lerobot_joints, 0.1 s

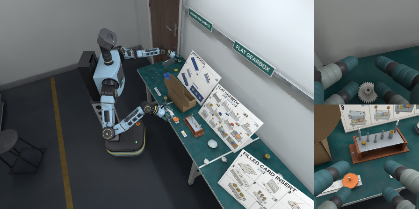R joints -9 51 8 135 39 -64 112, 499 -289 155, 79 14 -60, 17 -98 0, 39, tips 19 -28 131, 19 28 131, -19 28 131, -19 -28 131. L joints 17 48 -4 70 50 -32 86, 632 552 49, 84 15 -52, 17 -99 0, 19, tips 19 17 131, 19 -18 131, -19 -17 131, -19 17 131. Torso joints 663. Base. Camera 445 -1121 1259, -3 64 -76, 100 0 -4
{"right_j1.pos": -9.4, "right_j2.pos": 50.6, "right_j3.pos": 8.0, "right_j4.pos": 135.3, "right_j5.pos": 38.8, "right_j6.pos": -64.4, "right_j7.pos": 112.5, "right_grip.pos": 35, "right_thumb_x.pos": 18.6, "right_thumb_y.pos": -27.7, "right_thumb_z.pos": 130.6, "right_index_x.pos": 18.6, "right_index_y.pos": 28.0, "right_index_z.pos": 130.7, "right_middle_x.pos": -18.6, "right_middle_y.pos": 27.7, "right_middle_z.pos": 130.6, "right_ring_x.pos": -18.6, "right_ring_y.pos": -28.0, "right_ring_z.pos": 130.7, "left_j1.pos": 17.0, "left_j2.pos": 47.6, "left_j3.pos": -3.9, "left_j4.pos": 70.1, "left_j5.pos": 50.0, "left_j6.pos": -31.8, "left_j7.pos": 85.6, "left_grip.pos": 17, "left_thumb_x.pos": 18.6, "left_thumb_y.pos": 17.3, "left_thumb_z.pos": 130.8, "left_index_x.pos": 18.6, "left_index_y.pos": -17.9, "left_index_z.pos": 131.1, "left_middle_x.pos": -18.6, "left_middle_y.pos": -17.2, "left_middle_z.pos": 130.8, "left_ring_x.pos": -18.6, "left_ring_y.pos": 17.2, "left_ring_z.pos": 130.9, "t1.pos": 663.3, "forward.pos": 0.0, "left.pos": 0.0, "turn_left.pos": 0.0}

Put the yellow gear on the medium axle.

{"right_j1.pos": -9.4, "right_j2.pos": 50.6, "right_j3.pos": 8.0, "right_j4.pos": 135.2, "right_j5.pos": 38.8, "right_j6.pos": -64.4, "right_j7.pos": 112.4, "right_grip.pos": 35, "right_thumb_x.pos": 18.6, "right_thumb_y.pos": -27.7, "right_thumb_z.pos": 130.5, "right_index_x.pos": 18.6, "right_index_y.pos": 28.1, "right_index_z.pos": 130.6, "right_middle_x.pos": -18.6, "right_middle_y.pos": 27.7, "right_middle_z.pos": 130.6, "right_ring_x.pos": -18.6, "right_ring_y.pos": -28.1, "right_ring_z.pos": 130.6, "left_j1.pos": 18.5, "left_j2.pos": 45.9, "left_j3.pos": -5.3, "left_j4.pos": 66.6, "left_j5.pos": 50.2, "left_j6.pos": -29.4, "left_j7.pos": 83.5, "left_grip.pos": 17, "left_thumb_x.pos": 18.6, "left_thumb_y.pos": 17.1, "left_thumb_z.pos": 130.8, "left_index_x.pos": 18.6, "left_index_y.pos": -18.2, "left_index_z.pos": 131.0, "left_middle_x.pos": -18.6, "left_middle_y.pos": -17.3, "left_middle_z.pos": 130.8, "left_ring_x.pos": -18.6, "left_ring_y.pos": 17.3, "left_ring_z.pos": 130.8, "t1.pos": 663.3, "forward.pos": 0.1, "left.pos": 0.1, "turn_left.pos": 0.0}
